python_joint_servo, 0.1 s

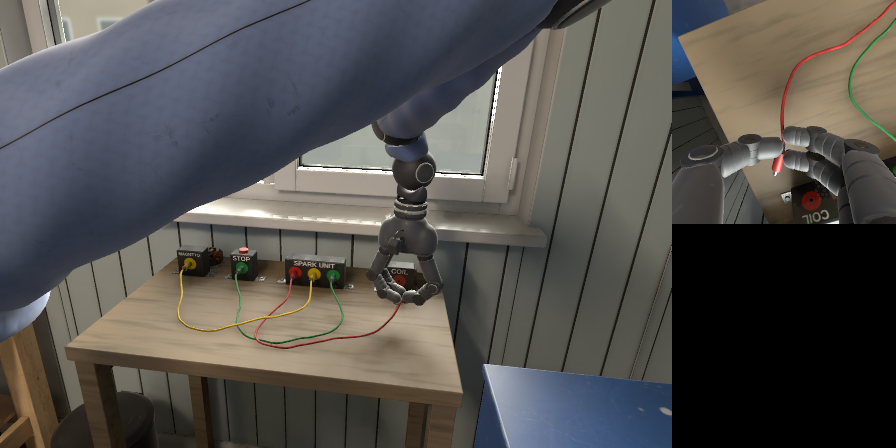R joints -2 118 -19 101 -63 24 52, 521 -804 54, 0 1 -100, 64 76 1, 0, tips 0 -13 158, 15 8 160, -15 10 160. Torso joints 507. Base. Camera -171 -557 467, 93 -15 -34, -15 -99 2
arm.servo_j([-0.033, 2.066, -0.335, 1.762, -1.108, 0.417, 0.915])
arm.gripper.move(0.000)
arm.move_thumb(0.000, -0.013, 0.158)
arm.move_index(0.015, 0.008, 0.160)
arm.move_middle(-0.015, 0.010, 0.160)
torso.move(0.507)
base.move(0.000, 0.000, 0.000)

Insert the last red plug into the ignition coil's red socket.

arm.servo_j([-0.094, 2.086, -0.311, 1.742, -1.065, 0.432, 0.765])
arm.move_thumb(0.000, -0.011, 0.157)
arm.move_index(0.015, 0.007, 0.158)
arm.move_middle(-0.015, 0.008, 0.159)
torso.move(0.508)
